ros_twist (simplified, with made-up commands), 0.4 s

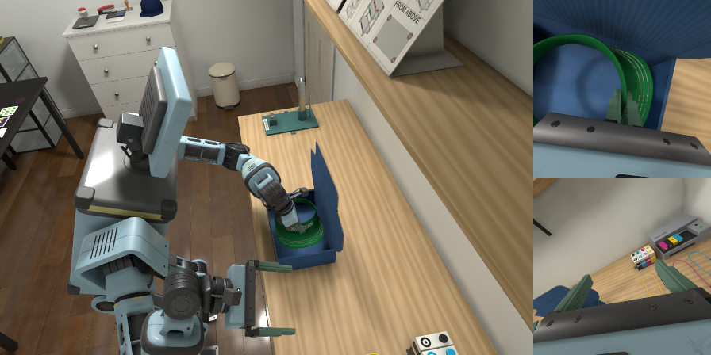R 443 -470 445, 92 -5 -39, -16 -95 -26, 110. L 560 -54 103, 40 -9 -91, -1 -100 10, 6. Base. Camera 412 -797 1116, 5 71 -70, 98 -16 -9

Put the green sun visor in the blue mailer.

right_twist: {linear: {x: 0.000, y: 0.000, z: 0.000}, angular: {x: 0.00, y: 0.00, z: 0.00}}
right_gripper: {position: 0.110}
left_twist: {linear: {x: 0.004, y: 0.002, z: -0.143}, angular: {x: 0.00, y: 0.00, z: 0.00}}
left_gripper: {position: 0.007}
cmd_vel: {linear: {x: 0.000, y: 0.000}, angular: {z: 0.000}}
